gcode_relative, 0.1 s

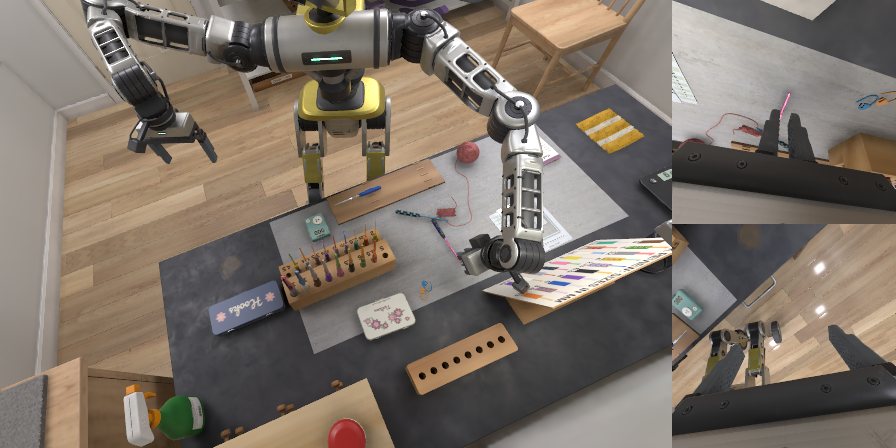R 323 -336 254, 0 0 -100, 0 -100 0, 110. L 483 342 52, -40 -23 -89, 49 -87 0, 12. Base. Camera 822 113 835, -47 -12 -87, -6 99 -10

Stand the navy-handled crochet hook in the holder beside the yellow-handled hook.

T2 G91 G1 X-1.7 Y-1.0 Z-2.1 A0.0 B0.3 C-0.3 S12.4
